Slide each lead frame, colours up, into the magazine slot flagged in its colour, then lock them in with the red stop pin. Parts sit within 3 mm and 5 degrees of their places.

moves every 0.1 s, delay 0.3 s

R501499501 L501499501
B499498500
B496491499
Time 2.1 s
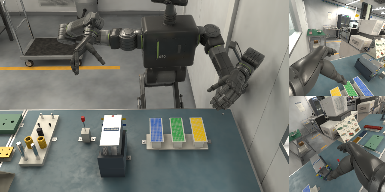C539 R440658491542562434415502448096t515488623i521606624m504606625r487607622l472604602e393667585 L561664449425566490509525596096t515512623i521394624m504394625r487393622l472396602e608706518

B492482498
B489472497
B485464496
B482457496
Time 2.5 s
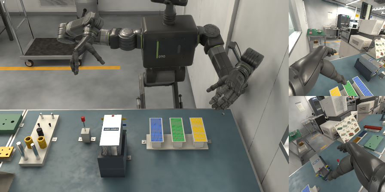C539 R437658492541563434415502448096t515488623i521606624m504606625r487607622l472604602e390667586 L559664450425565490509525596096t515512623i521394624m504394625r487393622l472396602e604706519

B479451495
B478447494
B476443494
B474439494
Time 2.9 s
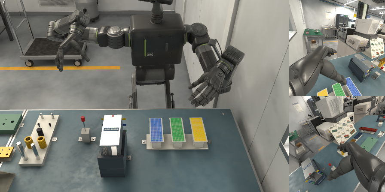C539 R416658500541563433414502449096t515488623i521606624m504606625r487607622l472604602e371667594 L537664456425566491511525596096t515512623i521394624m504394625r487393622l472396602e584706524

B474438494
B474438493
B475440493
B476443494
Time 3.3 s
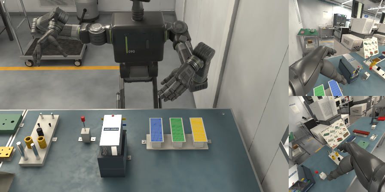C539 R387658511540563433413502451096t515488623i521606624m504606625r487607622l472604602e344667606 L507664465425566492512525596096t515512623i521394624m504394625r487393622l472396602e556706532

B478447495
B480453495
B483460496
B486467496
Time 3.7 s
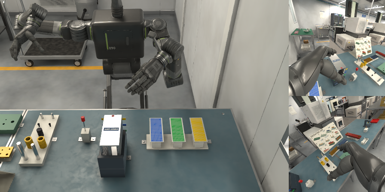C539 R362658521539562432412503452096t515488623i521606624m504606625r487607622l472604602e324667615 L481664472425566493514525596096t515512623i521394624m504394625r487393622l472396602e535706538

B489475497
B493483498
hold
hold
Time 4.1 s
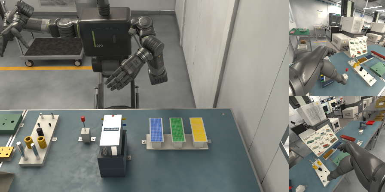C539 R343658529538562431411502454096t515488623i521606624m504606625r487607622l472604602e303667624 L461664479425566494515526595096t515512623i521394624m504394625r487393622l472396602e513706544

hold
hold
hold
hold
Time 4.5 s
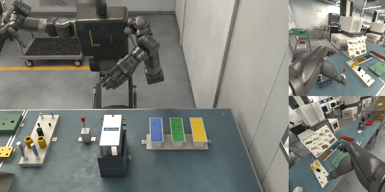C539 R342658529537563432411502454096t515488623i521606624m504606625r487607622l472604602e301667625 L461664479425566494515525596096t515512623i521394624m504394625r487393622l472396602e511706545

hold
hold
hold
hold
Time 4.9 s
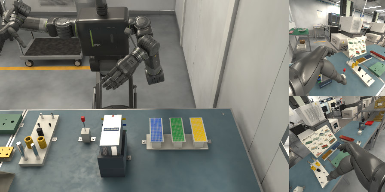C539 R341658529538562432411503454096t515488623i521606624m504606625r487607622l472604602e301667626 L459664479425566495515525595096t515512623i521394624m504394625r487393622l472396602e510706545

L501499501499501499500
L502500502497501496500
L503501503495502494500
L505502503493504491500
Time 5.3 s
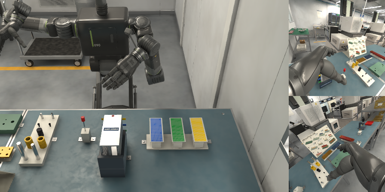C539 R341658529538562432411502454096t515488623i521606624m504606625r487607622l472604602e301667625 L460664479425566495516526595096t515512623i521394624m504394625r487393622l472396602e511706545

L507502504491505488500
L509503504489506485500
L511505505487508482500
L513506505486510479500
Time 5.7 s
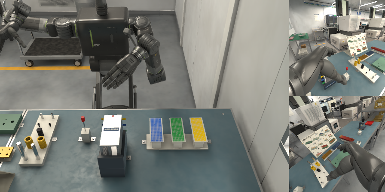C539 R341658529538562432411502454096t515488623i521606624m504606625r487607622l472604602e301667626 L462665480435575491525533591096t515512623i521394624m504394625r487393622l472396602e514704545

L515507505485511477500e521490503
L517507505484512476500e523489504
L520508505484513474500e523488505
L522509505484515472500e523488506
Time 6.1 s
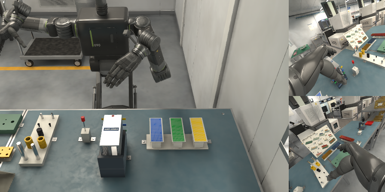C539 R341658529538562432411502454096t515488623i521606624m504606625r487607622l472604602e301667626 L468669482458589482548539579096t515512623i521394624m504394625r487393622l472396602e521701546

L525510505484517470500e524487507
L528509504484518469500e524486508
L530509504485519468500e525485510
L532509505487520467500e526485512
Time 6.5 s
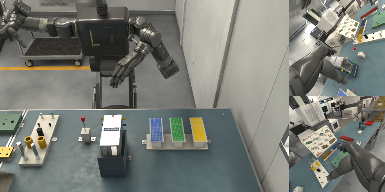C539 R341658529538562432411502454096t515488623i521606624m504606625r487607622l472604602e301667626 L478673483492593465578528556096t515512623i521394624m504394625r487393622l472396602e531696548

L533509505489522467500e525485513
L534509505490523468500e524486514
L535509506492523468500e525486516
L534508507494523469500e523486517
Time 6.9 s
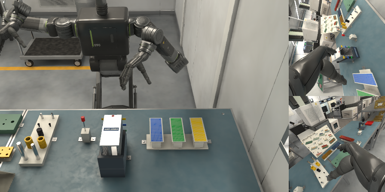C539 R341658529538562431411502454096t515488623i521606624m504606625r487607622l472604602e301667626 L491677484519583447595497531096t515512623i521394624m504394625r487393622l472396602e539691552

L533508507496524471500e522486518
L533508508498524473500e521487519
L532510509500524474500e520489520
L530509510501523476500e518489519
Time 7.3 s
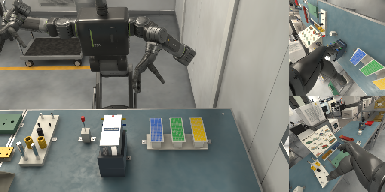C539 R341658529538562431411502454096t515488623i521606624m504606625r487607622l472604602e301667626 L507680487533561428586449496096t515512623i521394624m504394625r487393622l472396602e552683561

L529510511502523478500e517490520
R500499500 L526509511503522481500e515491519
L524509511504520483500e513492518
L522509512504519485500e512493518
